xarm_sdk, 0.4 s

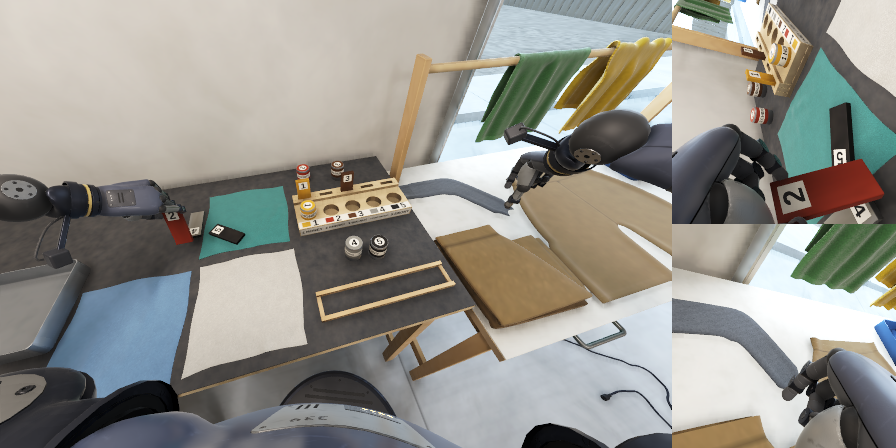R 560 -369 1033, 0 1 -100, 94 -35 0, 38, tips 15 10 124, 15 83 126, 6 44 74, -10 40 66, -22 39 60. L 464 450 987, 52 17 -84, -37 93 -5, 20, tips 15 -26 124, 15 -77 125, 6 -45 64, -10 -41 58, -22 -41 52. Base. Head 5 50. Camera 127 7 1392, 64 6 -77, 9 -100 0
right.set_servo_cartesian([560.0, -369.3, 1033.0, -180.0, -0.5, 69.8])
right.set_gripper_position(339)
right.move_thumb(15.4, 10.2, 124.4)
right.move_index(14.8, 83.4, 125.6)
right.move_middle(6.4, 43.6, 74.2)
right.move_ring(-10.0, 39.9, 66.1)
right.move_little(-21.6, 39.0, 59.5)
left.set_servo_cartesian([464.2, 449.9, 987.4, -176.9, 33.0, -156.5])
left.set_gripper_position(177)
left.move_thumb(15.2, -25.6, 124.3)
left.move_index(15.0, -76.6, 125.3)
left.move_middle(6.2, -44.8, 64.4)
left.move_ring(-10.4, -41.3, 57.8)
left.move_little(-21.7, -41.4, 52.4)
base.move(0.0, 0.0, 0.0)
head.move(4.9, 49.9)

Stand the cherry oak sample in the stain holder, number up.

right.set_servo_cartesian([560.0, -369.7, 1032.9, -180.0, -0.5, 69.8])
right.set_gripper_position(338)
right.move_thumb(15.4, 10.4, 124.4)
right.move_middle(6.4, 43.6, 74.3)
right.move_ring(-10.0, 39.8, 66.2)
right.move_little(-21.6, 39.1, 59.6)
left.set_servo_cartesian([481.1, 407.0, 999.1, -175.9, 41.1, -156.1])
left.set_gripper_position(44)
left.move_thumb(15.6, -32.5, 123.0)
left.move_index(15.7, -70.3, 124.5)
left.move_middle(6.2, -44.8, 64.3)
left.move_ring(-10.5, -41.5, 57.7)
left.move_little(-21.3, -41.1, 52.4)
head.move(5.0, 49.9)
